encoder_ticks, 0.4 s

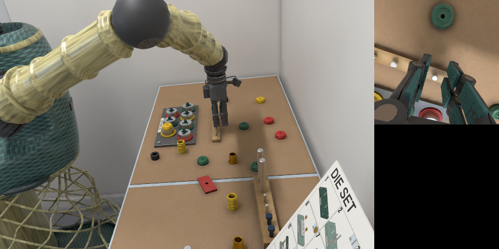R joints 122 30 47 109 -69 -59 74, 698 -101 57, 0 0 -100, -19 -98 0, 28. Torso joints 531. Base. Camera 448 -1187 676, 10 87 -49, 97 -19 -13
3437,2390,2584,3289,1267,1374,2885,28,531,0,0,2048

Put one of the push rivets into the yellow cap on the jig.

3431,2388,2576,3292,1259,1387,2890,21,531,0,0,2048
